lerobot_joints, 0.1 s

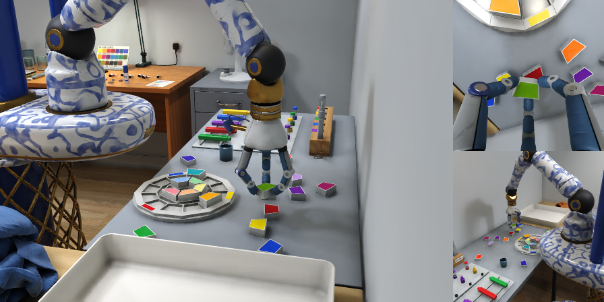R joints 9 48 -9 92 14 40 -64, 555 -128 858, 2 3 -100, 79 62 3, 36, tips 0 -27 146, 22 13 146, -22 13 146. Torso joints 574. Base. Camera 695 -977 1253, -24 91 -35, 97 25 -1
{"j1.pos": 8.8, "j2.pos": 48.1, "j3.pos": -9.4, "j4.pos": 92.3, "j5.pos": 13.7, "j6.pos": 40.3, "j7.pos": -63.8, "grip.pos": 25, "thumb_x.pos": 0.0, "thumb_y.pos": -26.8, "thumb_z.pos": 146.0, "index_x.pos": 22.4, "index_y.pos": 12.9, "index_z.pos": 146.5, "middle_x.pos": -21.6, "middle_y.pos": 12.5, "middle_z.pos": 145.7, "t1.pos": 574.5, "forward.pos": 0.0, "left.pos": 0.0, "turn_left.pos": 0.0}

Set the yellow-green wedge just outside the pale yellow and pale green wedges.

{"j1.pos": 10.1, "j2.pos": 42.6, "j3.pos": -3.4, "j4.pos": 103.7, "j5.pos": 7.1, "j6.pos": 35.8, "j7.pos": -80.3, "grip.pos": 14, "thumb_x.pos": 0.0, "thumb_y.pos": -25.0, "thumb_z.pos": 145.5, "index_x.pos": 19.4, "index_y.pos": 10.4, "index_z.pos": 145.3, "middle_x.pos": -19.9, "middle_y.pos": 11.9, "middle_z.pos": 145.7, "t1.pos": 574.5, "forward.pos": 0.0, "left.pos": 0.0, "turn_left.pos": 0.0}
